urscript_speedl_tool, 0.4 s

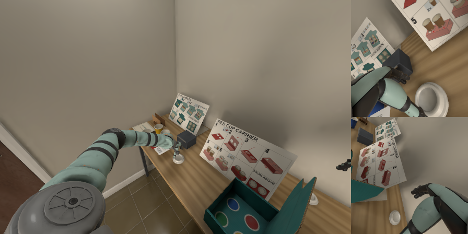R 532 360 193, 1 100 0, 19 0 98, 81, tips 13 -16 100, 18 96 101, 3 95 102. L 2 631 576, 0 100 0, -57 0 -82, 81, tips 13 8 104, 18 -87 105, 3 -87 105. Base. Head 34 29. Camera 1492, -1 51 86, 100 2 0

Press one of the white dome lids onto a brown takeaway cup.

speedl(in_tool([0.000, 0.000, 0.000, 0.00, 0.00, 0.00]), a=5) # right
rq_move(0) # right
set_thumb([0.000, 0.000, 0.000]) # right
set_index([0.000, 0.000, 0.000]) # right
set_middle([0.000, 0.000, 0.000]) # right
speedl(in_tool([0.002, -0.004, -0.001, 0.00, 0.00, 0.00]), a=5) # left
rq_move(1) # left
set_thumb([0.000, 0.000, 0.000]) # left
set_index([0.000, 0.000, 0.000]) # left
set_middle([0.000, 0.000, 0.000]) # left
set_base([0.000, 0.000, 0.000])
set_head([0.00, 0.00])
